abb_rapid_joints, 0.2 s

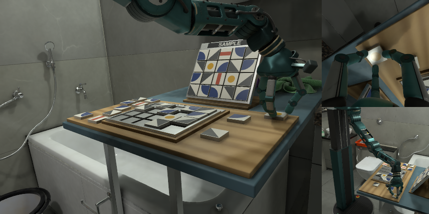R joints 18 52 33 -27 -51 -134, 652 -228 36, 5 0 -100, -60 80 -2, 42, tips 0 -29 152, 24 14 151, -26 15 153. Torso joints 732. Base. Camera 43 -473 211, 62 75 -24, 75 -65 -8
MoveAbsJ [18.4,51.6,33.4,-26.8,-51.3,-133.9], vmax, fine, tool0;
g_MoveTo 41.5;
Set_thumb [0.0,-29.3,152.5];
Set_index [23.8,13.7,151.5];
Set_middle [-26.4,15.2,153.1];
Set_torso [732.3];
Set_base [0.0,0.0,0.0];

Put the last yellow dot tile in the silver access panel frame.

MoveAbsJ [18.3,49.3,41.5,-25.0,-56.6,-136.9], vmax, fine, tool0;
g_MoveTo 27.0;
Set_thumb [0.0,-22.9,150.3];
Set_index [18.7,10.5,149.7];
Set_middle [-16.7,9.4,149.5];
